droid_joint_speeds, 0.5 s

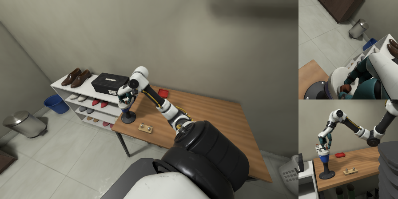R joints 20 37 120 59 -96 -14, 459 -286 211, 0 -2 -100, 75 66 -1, 4, tips 16 33 124, 16 60 124, 7 45 64, -10 41 57, -22 41 52. Torso joints 384. Base. Head -47 45. Camera 54 -65 687, 47 -51 -72, -73 -68 1

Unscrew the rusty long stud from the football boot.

[-0.12, -0.11, 0.19, -0.48, 0.03, 0.53, 0.90, 0.001, -0.028, 0.006, -0.003, 0.025, 0.005, 0.000, -0.002, 0.000, 0.002, -0.003, 0.002, 0.000, -0.003, 0.001, 0.000, 0.000, 0.000, 0.000, 0.00, 0.00]
